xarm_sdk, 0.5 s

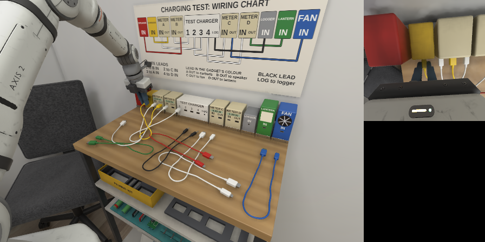R 705 -243 52, 18 -16 -97, -67 -74 0, 12. Base. Camera -108 -260 398, 85 -16 -50, -21 -98 -5
arm.set_servo_cartesian([705.4, -243.0, 52.2, -180.0, -13.8, -42.3])
arm.set_gripper_position(91)
base.move(0.0, 0.0, 0.0)

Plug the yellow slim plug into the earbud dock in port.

arm.set_servo_cartesian([706.8, -244.2, 51.6, -179.8, -14.8, -42.3])
arm.set_gripper_position(0)
base.move(0.1, -0.1, 0.0)
